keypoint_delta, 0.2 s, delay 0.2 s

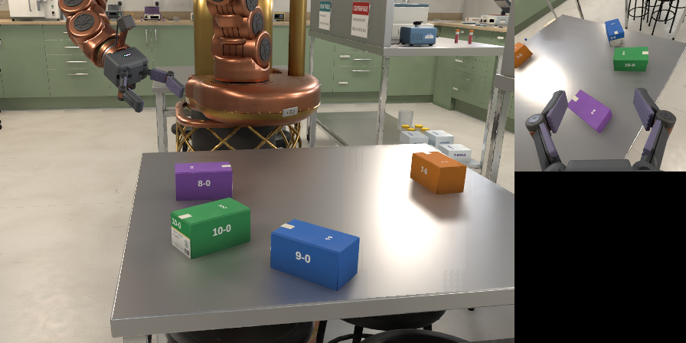R -178 180 986, 70 47 -55, -67 15 -73, 86. Camera 376, 0 31 95, 100 -1 0

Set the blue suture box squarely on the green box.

R564511423494521515501511508
